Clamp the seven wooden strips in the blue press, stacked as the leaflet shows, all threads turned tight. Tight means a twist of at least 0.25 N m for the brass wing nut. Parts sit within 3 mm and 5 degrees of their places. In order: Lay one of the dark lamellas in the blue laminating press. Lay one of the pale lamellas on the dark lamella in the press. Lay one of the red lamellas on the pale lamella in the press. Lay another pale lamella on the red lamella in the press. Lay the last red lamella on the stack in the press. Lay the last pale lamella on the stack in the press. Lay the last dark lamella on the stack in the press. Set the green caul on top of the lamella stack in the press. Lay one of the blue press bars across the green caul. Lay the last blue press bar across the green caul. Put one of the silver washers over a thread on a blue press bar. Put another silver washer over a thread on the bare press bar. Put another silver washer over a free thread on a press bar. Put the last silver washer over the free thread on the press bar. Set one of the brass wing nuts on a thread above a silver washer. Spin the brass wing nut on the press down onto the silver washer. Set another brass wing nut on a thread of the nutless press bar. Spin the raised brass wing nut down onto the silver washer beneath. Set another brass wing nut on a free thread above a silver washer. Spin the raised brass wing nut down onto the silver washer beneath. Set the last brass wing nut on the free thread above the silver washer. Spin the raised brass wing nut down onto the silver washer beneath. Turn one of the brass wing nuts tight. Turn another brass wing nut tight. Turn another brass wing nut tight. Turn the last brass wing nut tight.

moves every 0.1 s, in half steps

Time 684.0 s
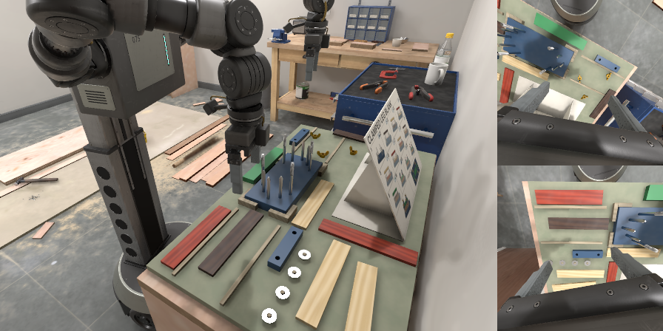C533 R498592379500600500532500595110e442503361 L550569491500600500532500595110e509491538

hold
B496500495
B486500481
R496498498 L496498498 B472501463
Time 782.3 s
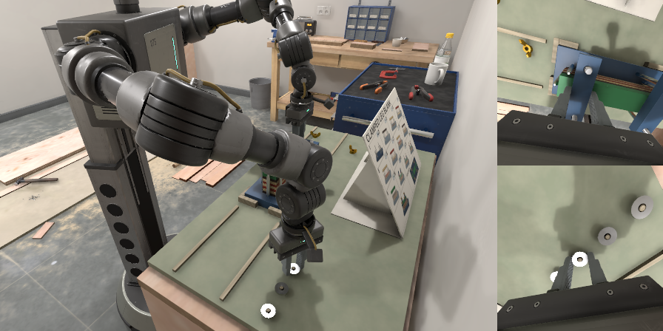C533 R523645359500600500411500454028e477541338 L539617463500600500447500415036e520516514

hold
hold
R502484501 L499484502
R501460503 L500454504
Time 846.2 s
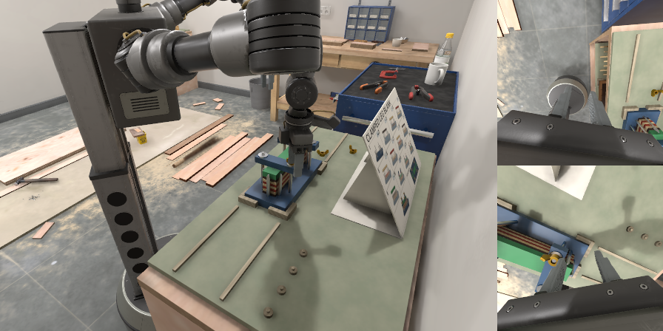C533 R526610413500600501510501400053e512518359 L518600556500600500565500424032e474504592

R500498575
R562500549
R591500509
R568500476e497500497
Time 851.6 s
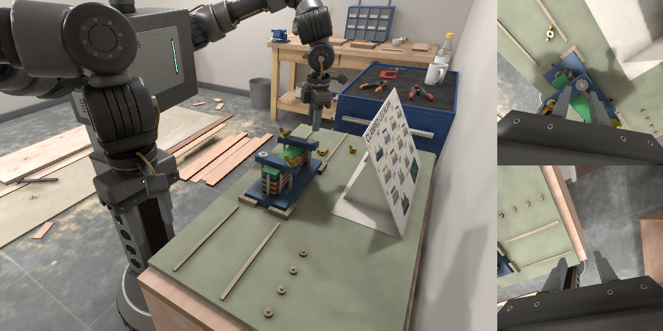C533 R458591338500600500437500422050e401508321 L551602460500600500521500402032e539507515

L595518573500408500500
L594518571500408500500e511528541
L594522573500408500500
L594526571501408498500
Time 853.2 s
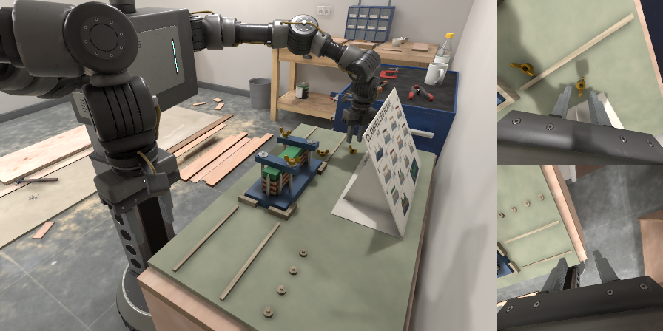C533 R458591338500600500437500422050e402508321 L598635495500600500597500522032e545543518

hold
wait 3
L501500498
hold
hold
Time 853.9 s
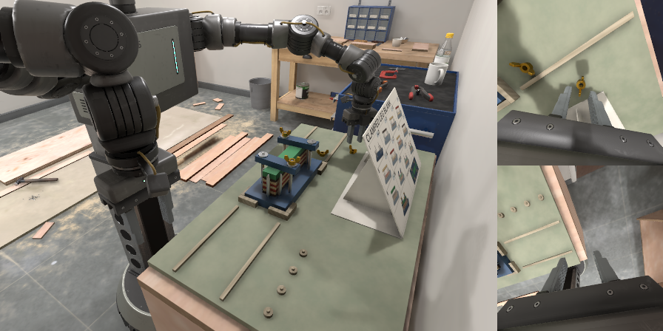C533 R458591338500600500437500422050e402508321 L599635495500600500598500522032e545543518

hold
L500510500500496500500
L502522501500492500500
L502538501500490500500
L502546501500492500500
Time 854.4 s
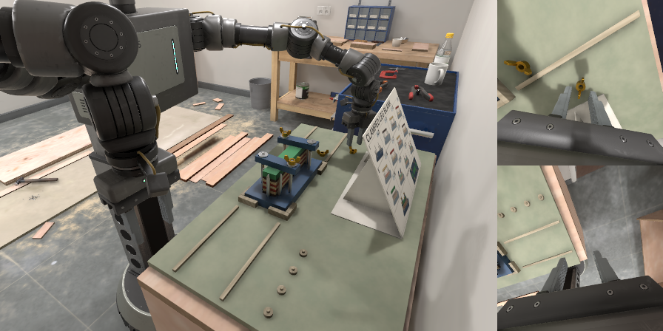C533 R458591338500600500437500422050e402508321 L599638495500600500597500525032e545546516

L502542501500494500500
L500532500
L499518502
L499508502500500500468
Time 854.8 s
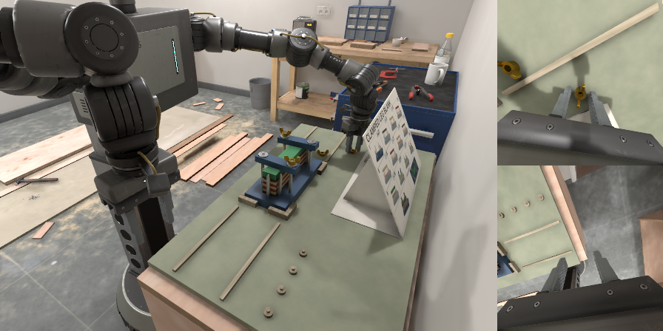C533 R458591338500600500437500422050e402508321 L599646495500600500596500529032e544552514

L500502500
hold
hold
L500496500
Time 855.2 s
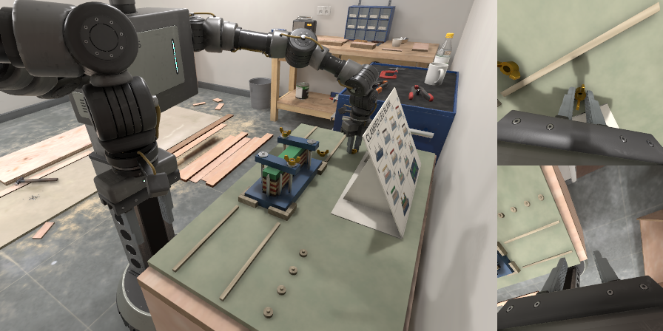C533 R458591338500600500437500422050e402508321 L599646495500600500596500529020e544552513

L500476500
L499450497
L489424491
L473410481
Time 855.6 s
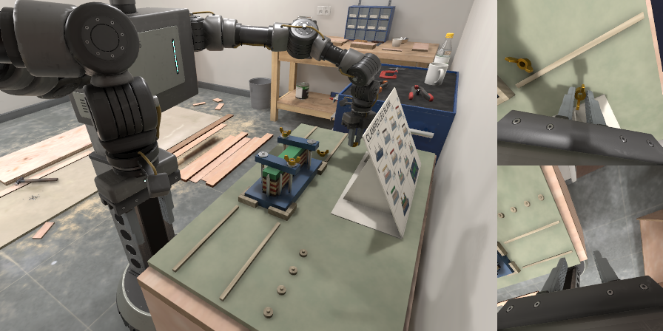C533 R458591338500600500437500422050e402508321 L598635494500600500596500529020e545546517

L456402465
L441402450500500500500
L430408439e495426524
L423414434e491424505
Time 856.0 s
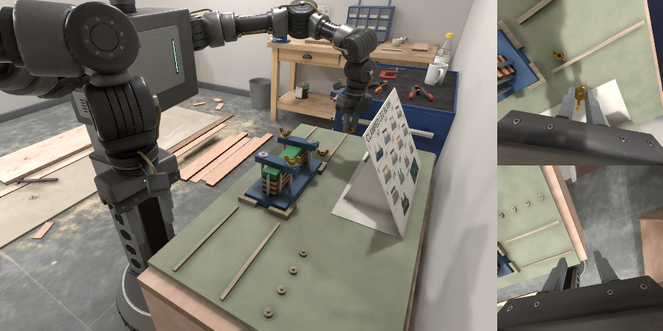C533 R458591338500600500437500422050e402508321 L586616484501600500596499529020e545531525

L416422431e489424491
L411430427499498502500e487430479
L408438424e484434470
L408448424501498503500e485448462
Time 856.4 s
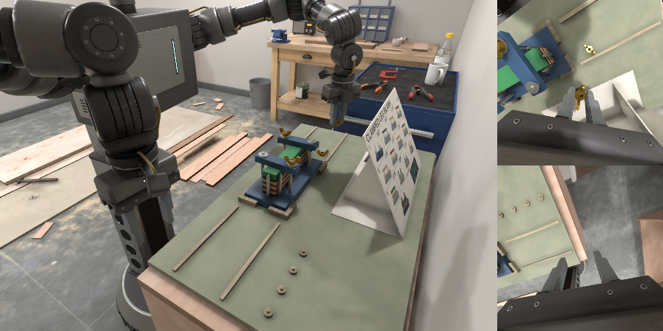C533 R458591338500600500437500422050e402508321 L569603469501600500596499530020e542516522

L405462420e484456448
L409480422e484466444
L423512434e491490449
L445536454499498502500e501516461
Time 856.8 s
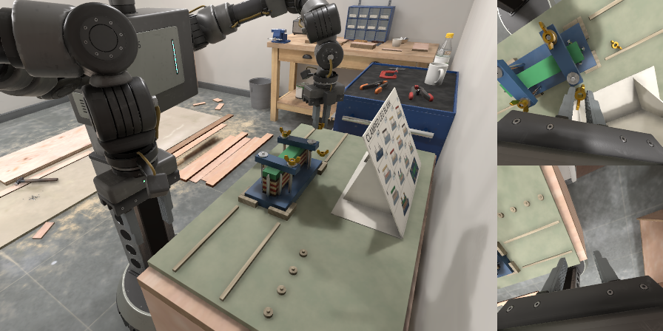C533 R458591338500600500437500422050e402508321 L552601455500600501595499530020e539510512

L471546475e505526476
L490538492
L498522499
hold
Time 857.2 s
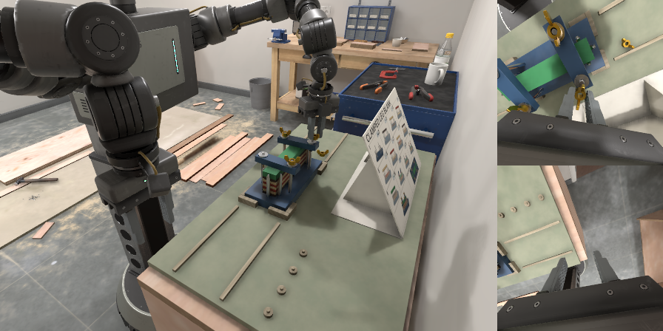C533 R458591338500600500437500422050e402508321 L550608453500600500595500531020e540514509

hold
hold
hold
hold
hold
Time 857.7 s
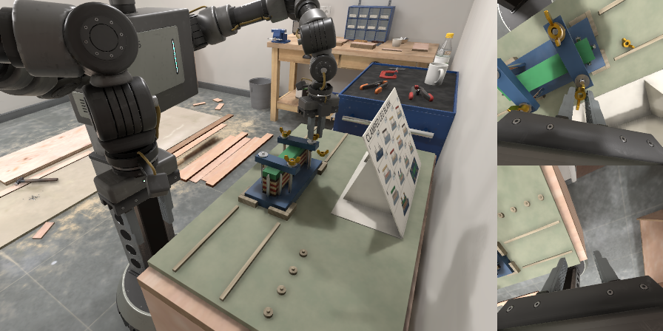C533 R458591338500600500437500422050e402508321 L550607453500600500595500531020e540514509

hold
L497504514
L495508524
L495510522
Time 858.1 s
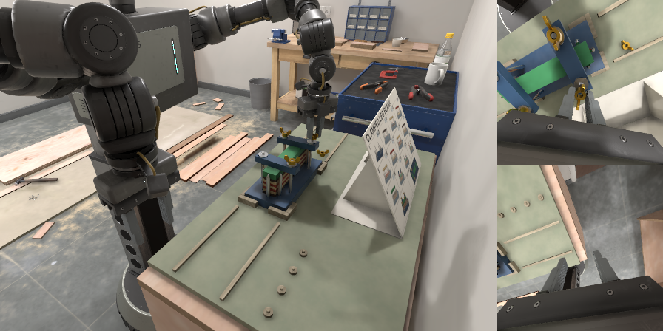C533 R458591338500600500437500422050e402508321 L550608454500600500595500531020e541515511

L497510512
L498510504
L498510499
L499510497
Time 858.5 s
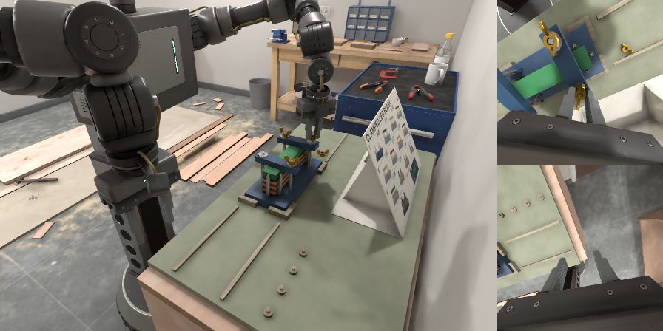C533 R458591338500600500437500422050e402508321 L549610457500600500595500531020e541516512

L500510500
hold
hold
hold
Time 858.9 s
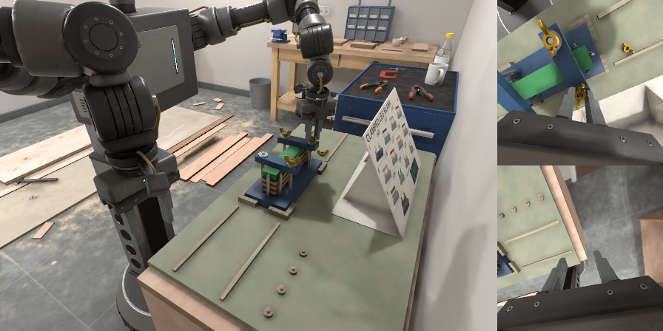C533 R458591338500600500437500422050e402508321 L549611456500600500595500531020e541517512

L500504500500546500500
L497502501500594500500
L497502501500620500500e493480491
L497502501500622500500
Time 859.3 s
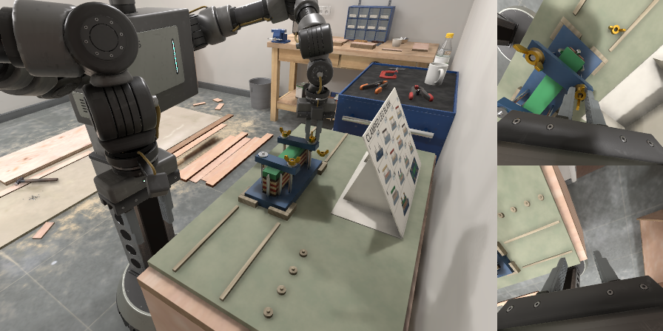C533 R458591338500600500437500422050e402508321 L549611456500600500598500481020e541515511

L497502501500622500500e491476490
L497504501500614500534
L497504501500576500500
L497502501500534500500
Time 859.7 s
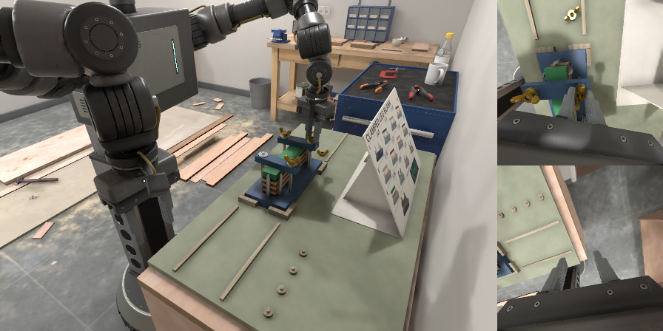C533 R458591338500600500437500422050e402508321 L549611457500600500561500421020e539511510

hold
hold
hold
hold
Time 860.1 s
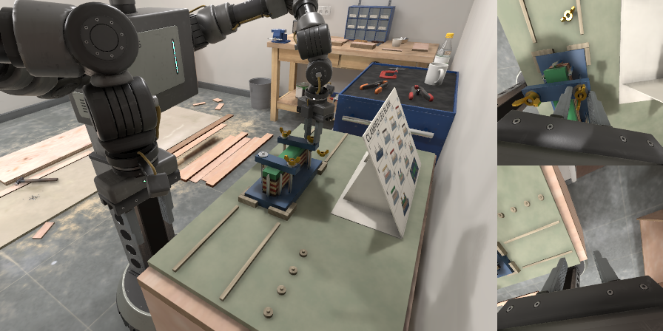C533 R458591338500600500437500422050e402508321 L549612457500600500558500419037e539511510

hold
hold
hold
L506498500
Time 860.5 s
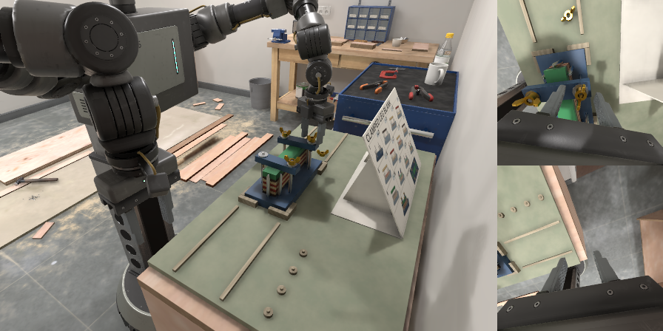C533 R458591338500600500437500422050e402508321 L549612457500600500558500419054e539511510

L539490501e503508503
L569484496e506520496
L564488464e500522463
L528496431
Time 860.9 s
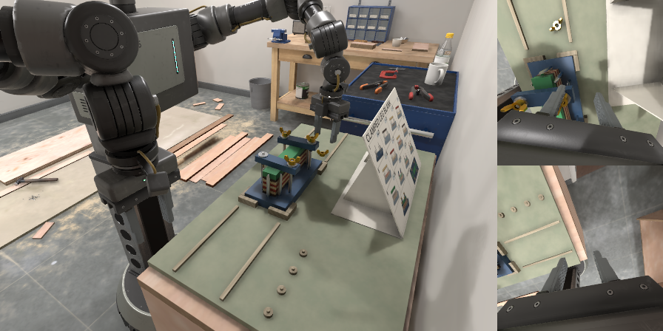C533 R458591338500600500437500422050e401508321 L559609453499600500559500419055e540514508

L467500426
L422500453
L423500510
L462500562
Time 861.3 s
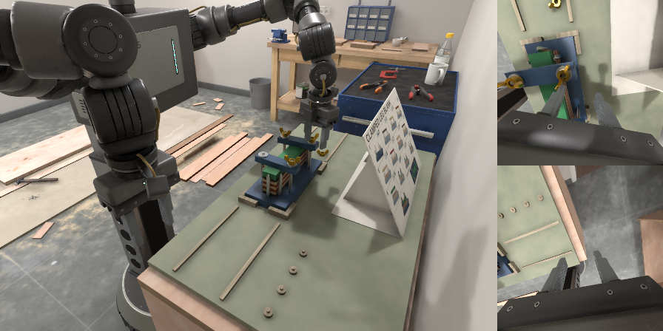C533 R458591337500600500437500422050e402508321 L549610446501600500558500419053e539514502

L528500574
L577502551
L577502492
L536502437
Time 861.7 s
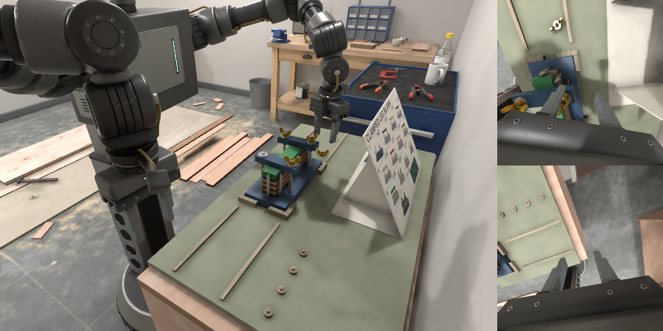C533 R458590339500600500437500422050e401508321 L559610453500600500559500419055e540515508

L468500424e485500431
L421500450
L423498510
L463500565
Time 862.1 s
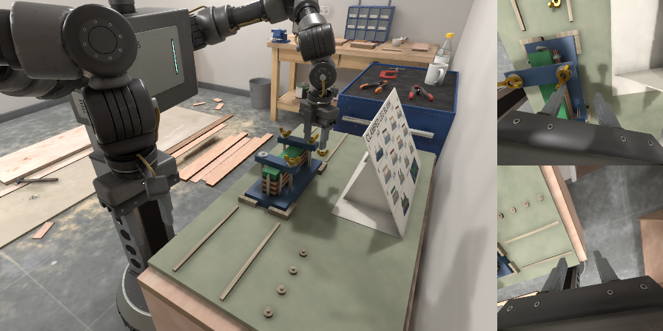C533 R458591337500600500437500422050e402508321 L548610447501600500558500419053e539515502

L530500575
L577502549
L576502488
L535502436
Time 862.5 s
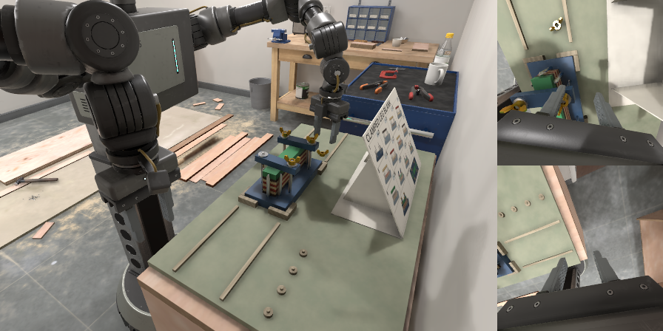C533 R458590339500600500437500422050e402508321 L559610453500600500559500419055e541516508

L468500424e485500436
L421500450e489492468
L423498510
L462498562
